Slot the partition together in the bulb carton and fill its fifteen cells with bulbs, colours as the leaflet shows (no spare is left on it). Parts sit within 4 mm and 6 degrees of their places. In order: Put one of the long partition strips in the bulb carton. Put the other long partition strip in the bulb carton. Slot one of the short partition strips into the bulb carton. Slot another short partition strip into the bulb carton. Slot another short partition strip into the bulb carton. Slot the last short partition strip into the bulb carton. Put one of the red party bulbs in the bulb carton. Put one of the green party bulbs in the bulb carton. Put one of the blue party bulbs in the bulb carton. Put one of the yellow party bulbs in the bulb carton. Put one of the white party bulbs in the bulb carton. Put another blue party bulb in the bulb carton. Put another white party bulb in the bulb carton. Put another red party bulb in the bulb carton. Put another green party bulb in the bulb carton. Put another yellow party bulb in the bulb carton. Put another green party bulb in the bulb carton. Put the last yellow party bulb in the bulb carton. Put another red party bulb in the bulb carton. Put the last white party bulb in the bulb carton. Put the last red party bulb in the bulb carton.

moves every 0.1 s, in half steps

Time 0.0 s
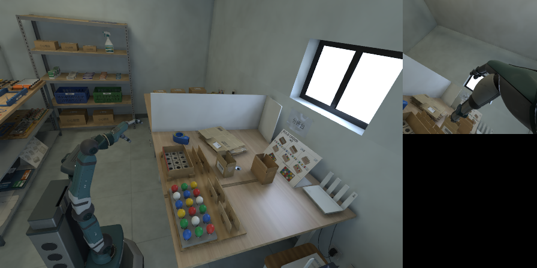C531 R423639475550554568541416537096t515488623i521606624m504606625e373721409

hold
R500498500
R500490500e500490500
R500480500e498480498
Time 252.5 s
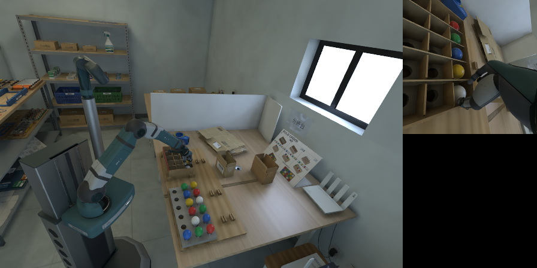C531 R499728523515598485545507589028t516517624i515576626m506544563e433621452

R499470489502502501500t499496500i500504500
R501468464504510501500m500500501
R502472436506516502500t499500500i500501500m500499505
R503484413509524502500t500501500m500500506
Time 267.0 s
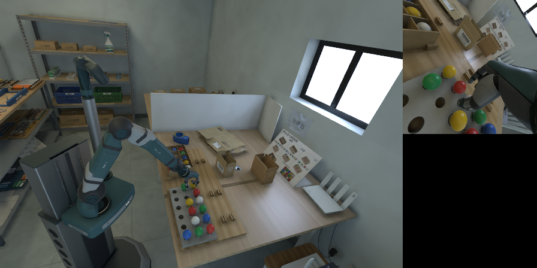C531 R508722462506600493586499551031t515515625i515578626m506543574e426605423

R523502383505534504500
R523500383505534504500
R521504383505534504500
R521510386504532501500
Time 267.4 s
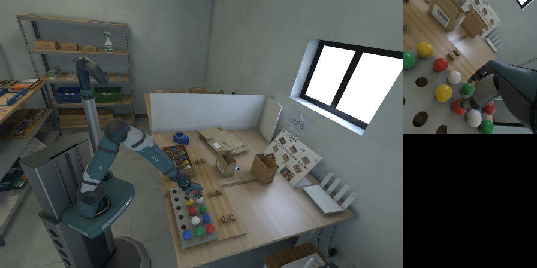C531 R512722439501600496596500528031t515515625i515578626m506543574e427604416

R520518393503530500500
R518528405502524501500
R513528429502518501500
R509520452500510500500
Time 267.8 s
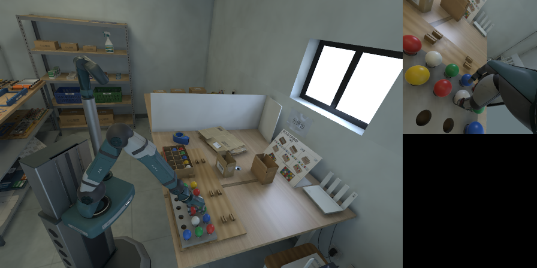C531 R515727421500600498599500510031t515515625i515578626m506543574e431606411

R504510474
hold
R501500496500500500500
hold
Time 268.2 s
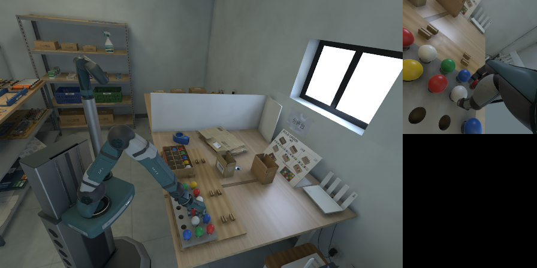C531 R515728418500600497600500508031t515515625i515578626m506543574e432607410

hold
R500500500
R497508500
R494522500
R496530502t500507500i500495500
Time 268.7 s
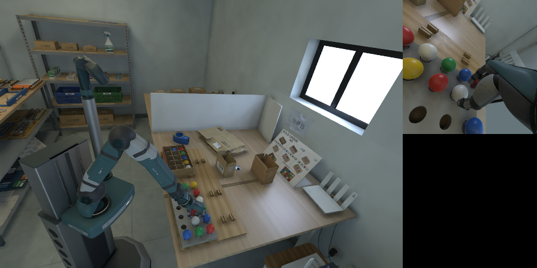C531 R515730417500600497600500508031t515515625i515578626m506543574e433607410

R497532500
R500524500t500507500i500495500
R498514499t500505500i500494500
Rt500504499i500495499m500500499
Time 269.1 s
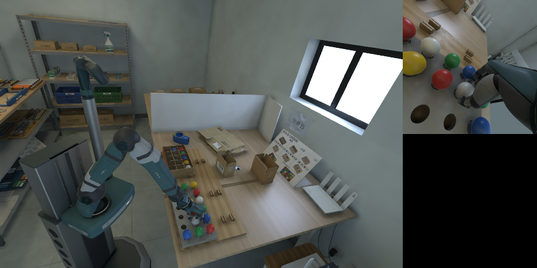C531 R515735418500600497600500508025t515520625i515575626m506543574e437609410

Rt501508498i501491498m500500497
R500504500t501509498
Rm500500497
Rm500500497
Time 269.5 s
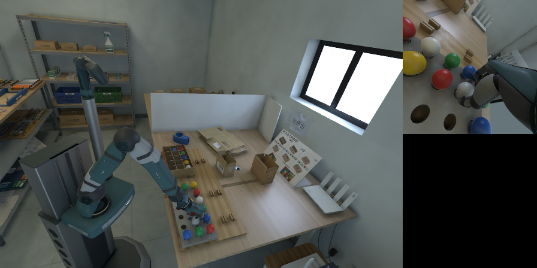C531 R515735418500600497600500508024t515520624i515574625m506544571e437609410

R498494499m500500497
R498478499
R500450500m500500497
R500424500
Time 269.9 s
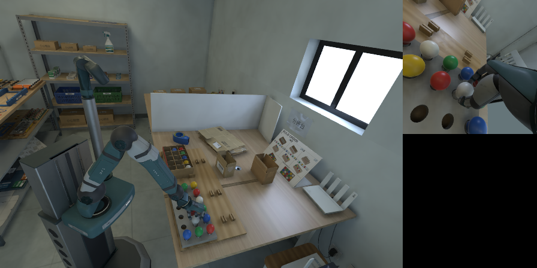C531 R515730417500600497600500508024t515520624i515574625m506544568e433607410

R498414506500498500500
R494420516500496500500m500500497
R489438538500492500500
R481458568500484500500
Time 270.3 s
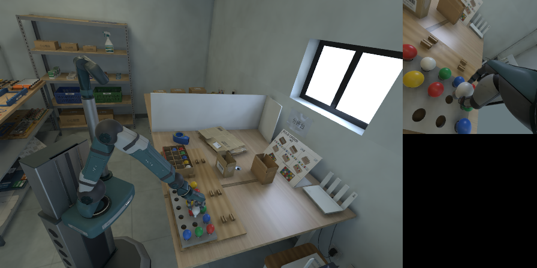C531 R513714421501600497599500512024t515520624i515574625m506544565e421601410

R473478593500478500500m500501498
R469492605500474500500
R465500609500474500500
R465500612502474501500
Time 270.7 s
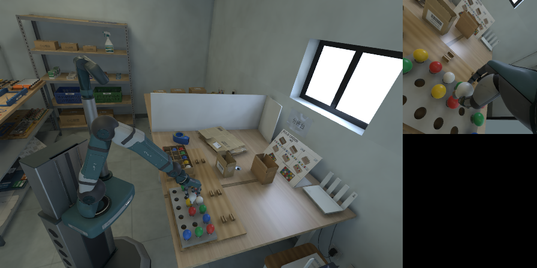C531 R507711441501600497596500529024t515520624i515574625m506545563e416600414

R466500613502474501500
R466500613500474500500
R465502615500474500500
R464502614500474500500
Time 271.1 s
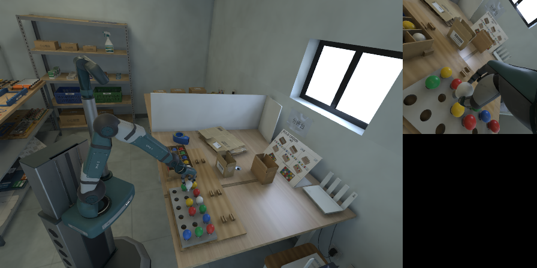C531 R501711464501600497588500547024t515520624i515574625m506545563e416601419

R464502614500474500500
R462500615502474501500
R464500616502476501500
R465500615503476500500
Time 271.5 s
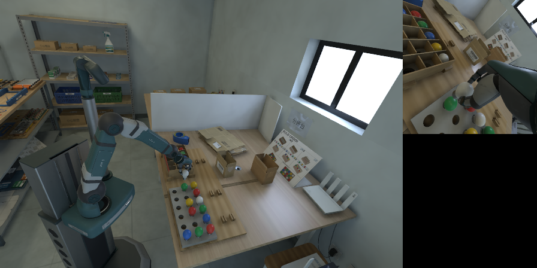C531 R494711486501600497578501562024t515520624i515574625m506545563e418603427

R464502614503478500500
R462502612502478501500
R464500614500478500500
R464500614501480498500
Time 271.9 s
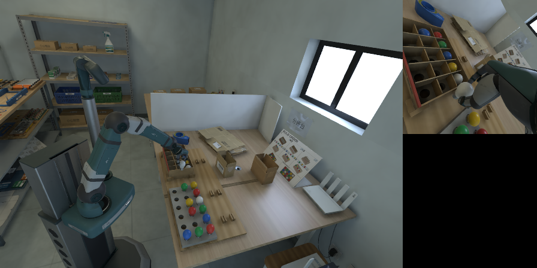C531 R487711509502600497567501574024t515520624i515574625m506545563e420606436

R462502612503480500500
R463502611503482500500
R463502611500482500500
R463500611500484500500
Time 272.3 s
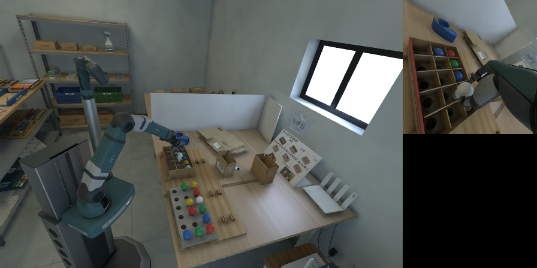C531 R480711532502600498557501582024t515520624i515574625m506545563e421612447

R463500608503484500500
R466500605503486500500
R470510590500488500500
R476526569500492500500
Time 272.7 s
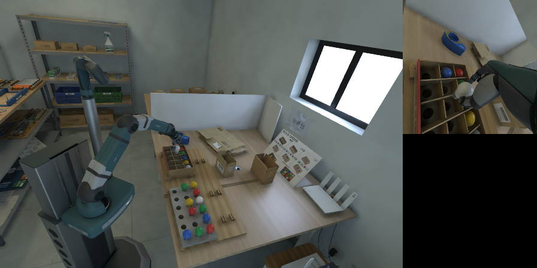C531 R474712554502600498548501588024t515520624i515574625m506545563e422621459

R483536541503494500500
R493538518
R496530505
hold
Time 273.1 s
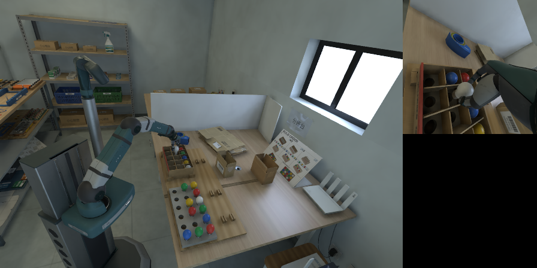C531 R472719559502600499545500589024t515520624i515574625m506545563e423626464

hold
hold
hold
R500514500
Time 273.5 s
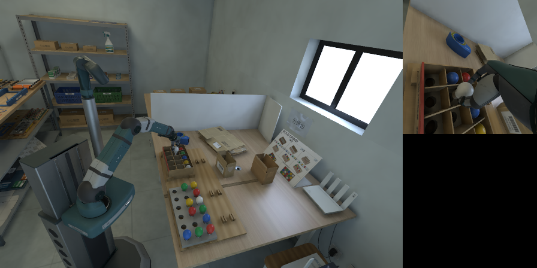C531 R472720559502600499545500589024t515520624i515574625m506545563e423626464

R502530501
R502544501
R501546498500498500500
R500538497
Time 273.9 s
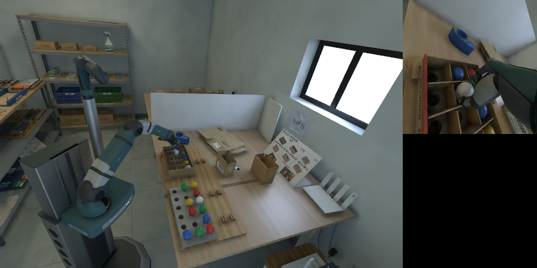C531 R472729559503600499545500589024t515520624i515574625m506545563e424629467

R500526500
R500512500500500500500
hold
hold
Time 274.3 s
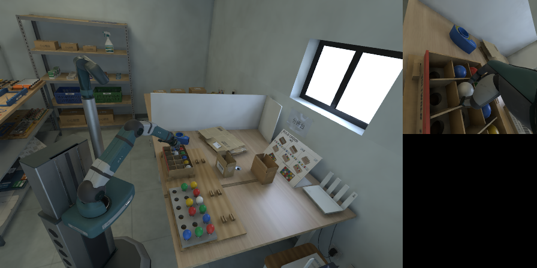C531 R472731559503600499545500589024t515520624i515574625m506545563e425631468

hold
R500500500t500506499i501494499
Rt500502500i500498500
R500498500t500499500i500501500
Rt500497500i500503500
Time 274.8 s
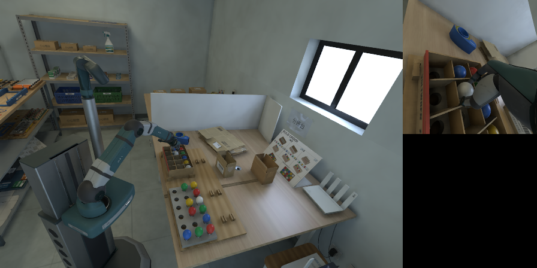C531 R472731559503600499545500589025t516520624i515575625m506545563e425631468

Rt500497500i500503500
hold
Rt499497500i500503500
Rt499496500
Rt499495500i500504500
hold
Rt499494500i500505500
hold
Rt498493500i500506500
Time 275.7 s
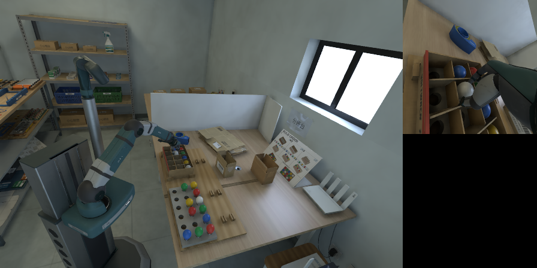C531 R472731559503600499545500589026t516519624i515575625m506545563e425631468

Rt498492500
Ri500507501
R498498499t498491501
R498496499i500508501
Rt497490501
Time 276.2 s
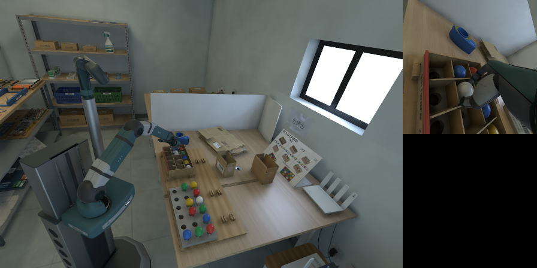C531 R472731559503600499545500589026t516519624i515576625m506545563e425631468

R500492500t497489500i500508500
R500476500
R501462496t497488500i501509500
R507458480500502500500
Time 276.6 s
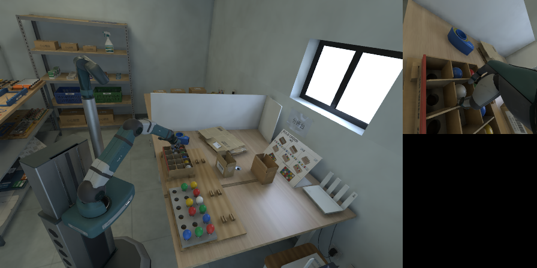C531 R472726559503600499545500589033t516515624i516580625m506545563e424629466

R517462459500504500500t496489500
R532476432500508500500t499500500i499498500m500499503
R543488413498512499500t501506500i499494500m500499507
R547498401498514499500m500499508
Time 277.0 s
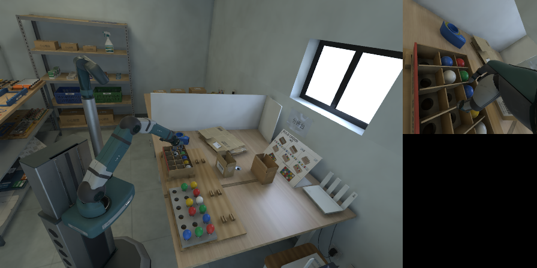C531 R479721544503600498552500586036t514512624i515580625m506543567e425621458

R550500398498516499500t501505500m500500506
R551502397498516499500m500500505
R551502397498516499500
R550500398498518499500
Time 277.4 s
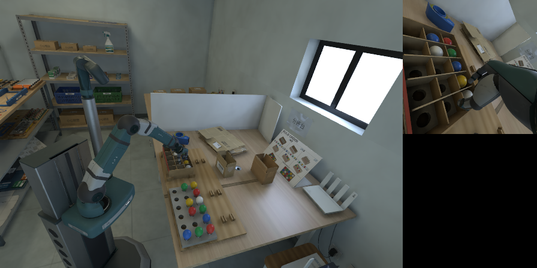C531 R489722522504600498562499579031t515515624i515579625m506543573e426615448

R551500397497518500500
R551502397497518500500
R553502395498518499500
R553500395498520499500
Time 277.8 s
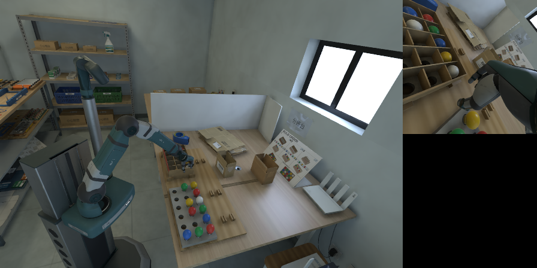C531 R498722504504600496571500571031t515515624i515579625m506543574e428611439

R553500395498520499500
R551504397497520500500
R551508397497520500500
R548520404498520499500
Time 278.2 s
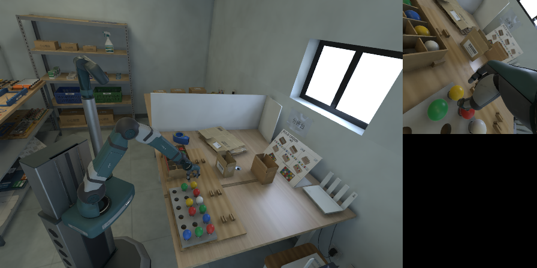C531 R510723480504600495582500558031t515515624i515579625m506543574e431610432

R541528414498518499500
R530528437498512499500
R521520457498508499500
R511510478
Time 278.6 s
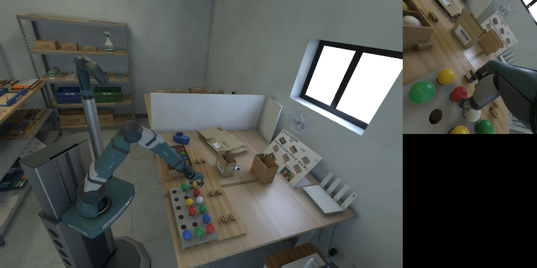C531 R515728469504600494586500551031t515515624i515579625m506543574e435611429

R506504490500502500500
hold
hold
R497512500
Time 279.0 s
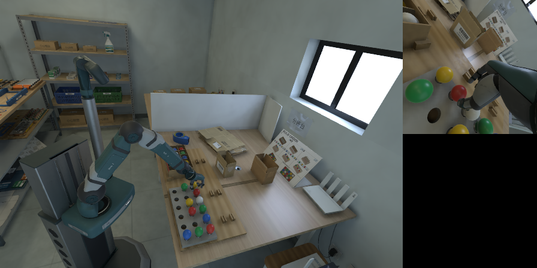C531 R516729468504600494586500550031t515515624i515579625m506543574e436612428

R496526499t500504500i500495500
R496532499
R498530499t500504500i500495500
R498518499t500504500i500495500
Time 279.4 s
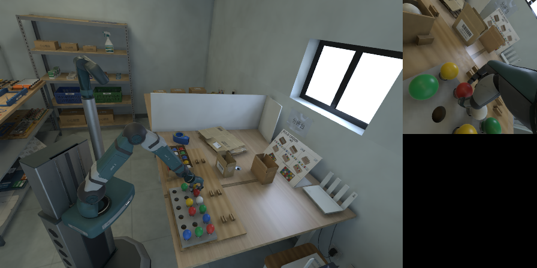C531 R515735468504600494586500550026t515518624i515574626m506543574e439614430

R500506500t500499500i500499500
Rt501504499i501495499
Rt501508499i501492499m500500497
hold
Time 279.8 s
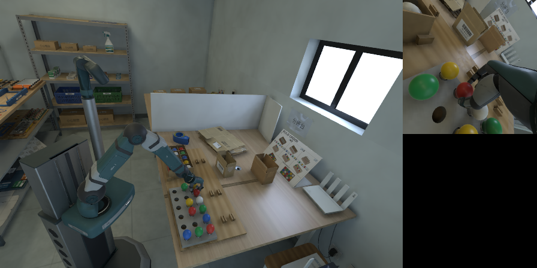C531 R515735468504600494586500550025t515519624i515573625m506543572e439614430

Rt501508499i501492499m500500497
R498500499m500500497
R500486500m500500497
R500468500m500500497
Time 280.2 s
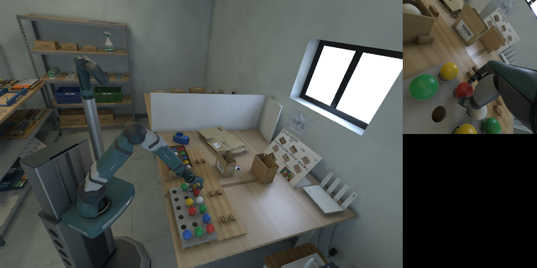C531 R515733468504600494586500550024t515519624i516573626m506543569e439614430

R500440500
R499420502m500500497
R496416507500498500500
R490424518500496500500
